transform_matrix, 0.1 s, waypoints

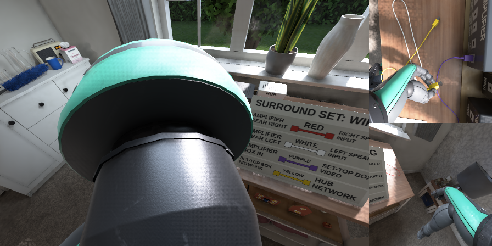R 534 -40 329, 0 0 -100, 100 0 0, 96, tips 15 -12 123, 21 106 124, 4 106 125, -13 107 122, -28 104 102. L 194 666 105, 69 7 -72, 72 1 69, 9, tips 16 -37 123, 23 -61 125, 6 -61 125, -10 -43 56, -22 -42 50. Base. Head 80 46. Camera 45 80 591, 7 69 -72, 98 -17 -7
right matrix: 0.001 1.000 0.003 0.534 1.000 -0.001 0.002 -0.040 0.002 0.003 -1.000 0.329; gripper: 0.096; thumb: 0.015 -0.012 0.123; index: 0.021 0.106 0.124; middle: 0.004 0.106 0.125; ring: -0.013 0.107 0.122; little: -0.028 0.104 0.102
left matrix: -0.057 0.720 0.692 0.194 0.997 0.010 0.072 0.666 0.045 0.694 -0.718 0.105; gripper: 0.009; thumb: 0.016 -0.037 0.123; index: 0.023 -0.061 0.125; middle: 0.006 -0.061 0.125; ring: -0.010 -0.043 0.056; little: -0.022 -0.042 0.050
base: 0.000 0.000 0.000
head: 1.398 0.798

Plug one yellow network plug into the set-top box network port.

right matrix: 0.000 1.000 -0.001 0.535 1.000 0.000 0.000 -0.040 0.000 -0.001 -1.000 0.330
left matrix: 0.037 0.556 0.830 0.254 0.999 -0.029 -0.024 0.641 0.011 0.831 -0.557 0.106; gripper: 0.000; thumb: 0.017 -0.050 0.118; index: 0.023 -0.055 0.123; middle: 0.006 -0.054 0.122; little: -0.021 -0.041 0.051
base: 0.000 0.000 0.001
head: 1.389 0.797
